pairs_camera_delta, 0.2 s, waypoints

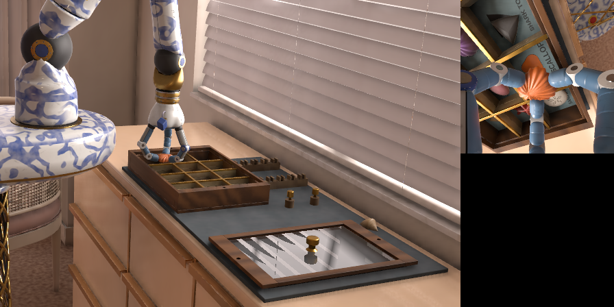R -164 17 1870, -8 96 28, -84 -21 49, 31, tips 0 -24 132, 20 11 132, -20 11 132. Base. Camera 614, 7 -96 -27

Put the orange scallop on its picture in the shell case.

position x=+0 y=+10 z=+2 rotation rx=-0.4 ry=-0.1 rz=-0.3 grip=-14 thumb thumb_x=+0 thumb_y=+4 thumb_z=-2 index index_x=-6 index_y=-3 index_z=-3 middle middle_x=+6 middle_y=-3 middle_z=-3 | base forward=+0 left=+0 turn_left=+0.0
